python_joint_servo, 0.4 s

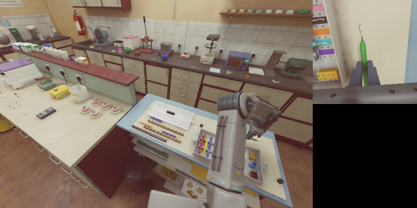R joints 5 59 -49 80 47 62 45, 567 -333 64, 0 0 -100, 95 -31 0, 10. Torso joints 554. Base. Camera 7 165 725, 75 14 -64, 18 -98 0
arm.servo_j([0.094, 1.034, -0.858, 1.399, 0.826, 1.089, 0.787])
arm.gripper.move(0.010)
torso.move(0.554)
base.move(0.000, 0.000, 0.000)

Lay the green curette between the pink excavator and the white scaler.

arm.servo_j([0.005, 0.897, -0.825, 1.603, 0.761, 0.991, 0.422])
arm.gripper.move(0.000)
torso.move(0.553)
